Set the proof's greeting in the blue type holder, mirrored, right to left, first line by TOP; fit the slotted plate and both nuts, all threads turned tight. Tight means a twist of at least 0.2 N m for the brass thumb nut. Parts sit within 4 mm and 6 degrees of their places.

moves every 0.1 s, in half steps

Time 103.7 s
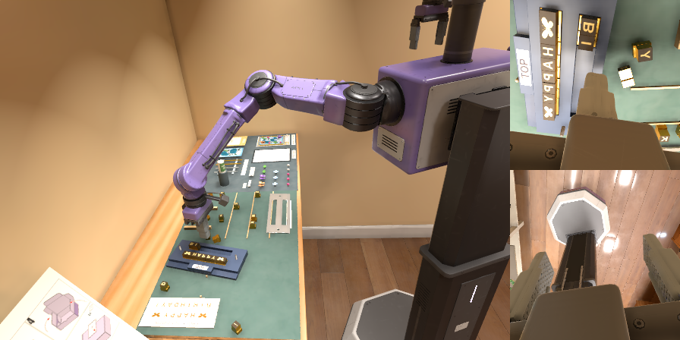C530 R644559536500600500597500526094e718526503 L439663432500600500535500594000e497563474

hold
hold
hold
L501500502500512500526
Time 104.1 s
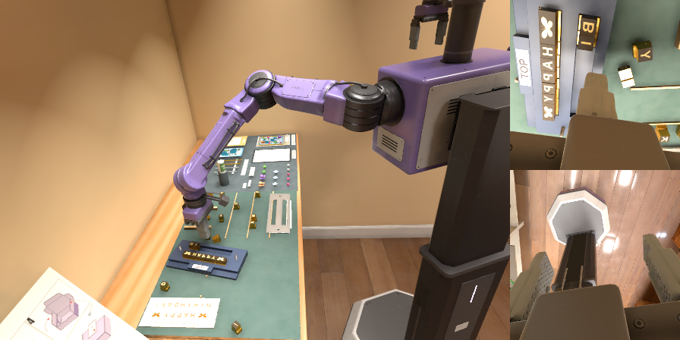C530 R644559535500600500597500526094e718526503 L439663432500600500535500594000e497563474

L503500503500528500500
L507500506500556500500
L508500510500580500500
L509498513500598500500e497464486
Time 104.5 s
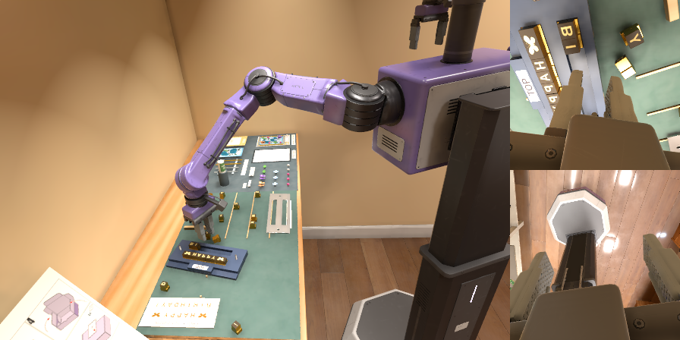C530 R644559535500600500597500526094e718526503 L440663433500600500569500572026e497560473

L511498513500606500500e495460481
L512500515500608500500e496458478
L509500513500608500500
L509500513500606500500
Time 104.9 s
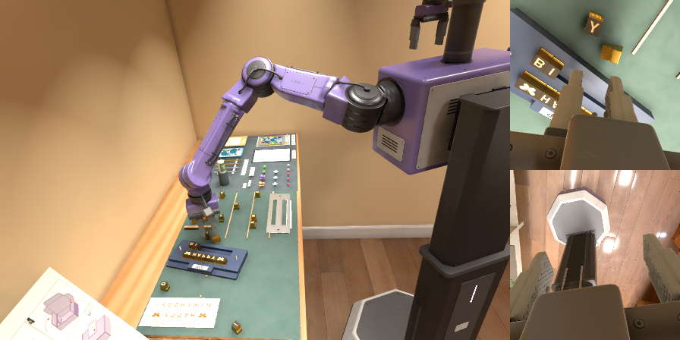C530 R644559535500600500597500526094e718526503 L442663436500600500599500511026e496553470

L509500513500606500500
L510500515500608500500e496466472
L511498513500608500500e495462465
L511498513500608500500e495466464
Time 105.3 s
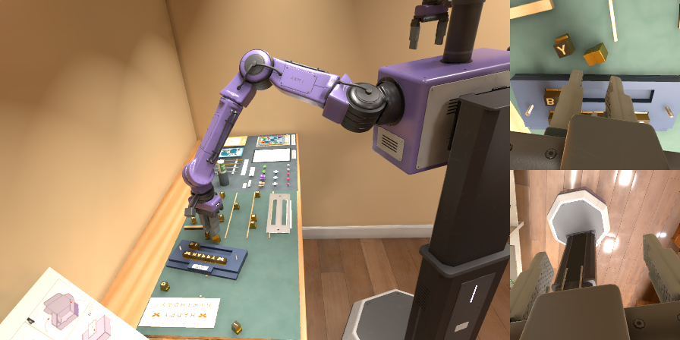C530 R644559535500600500597500526094e718526503 L444663439500600500583500444026e495547464

L511502513500606500500e497478475
L509510513500604500500e498494490
L509520513500598500500e497504497
L506526510500576500500e494510496
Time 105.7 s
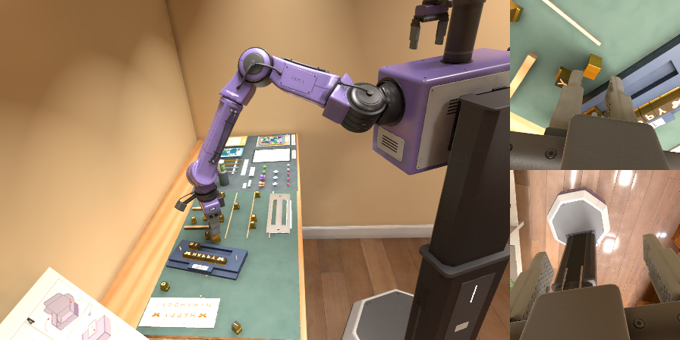C530 R644559535500600500597500526094e718526503 L446665441500600500531500405026e495544461

L505526507500550500500e492514497
L503516501500526500500e496512500
hold
L500500500
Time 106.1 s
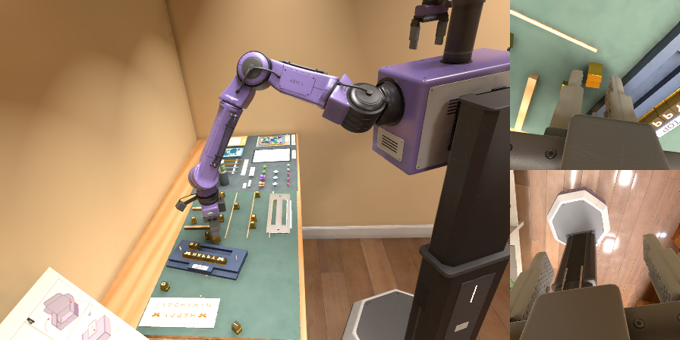C530 R644559535500600500597500526094e718526503 L447668441500600500515500401026e494546461

hold
hold
L500514500
L500526500500502500500
L500536500
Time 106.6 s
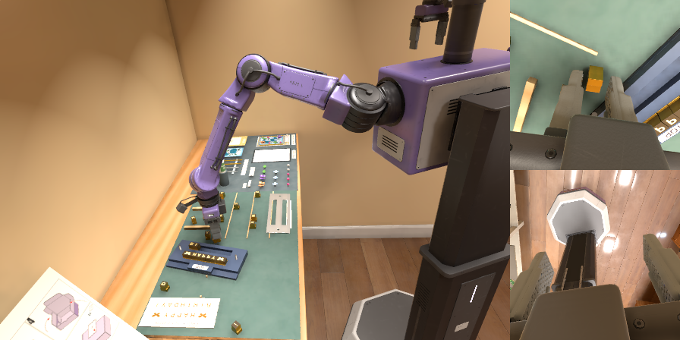C530 R644559535500600500597500526094e718526503 L447671442500600500514500401026e493548461

L500534500
L500526500
L502516499500500500474
hold
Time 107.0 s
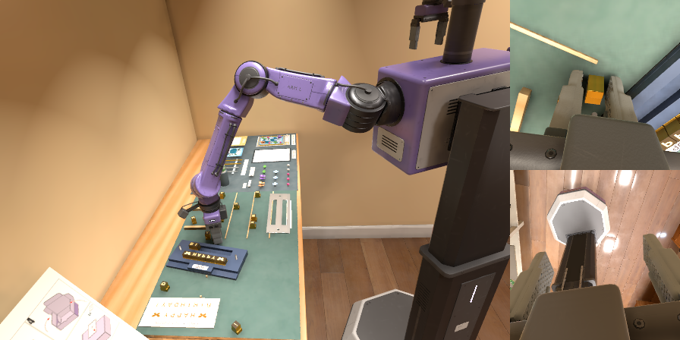C530 R644559535500600500597500526094e718526503 L447676441500600500514500401015e492552460

hold
hold
L500496500
L500474500
L500452500
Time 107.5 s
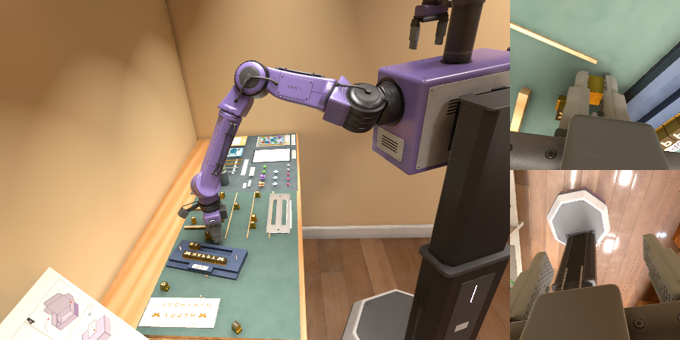C530 R644559535500600500597500526094e718526503 L447674441500600500514500401015e492551460

L502442499
L509450495500496500500e515460501
L531470480500484500500e510464492
L557488459500470500500
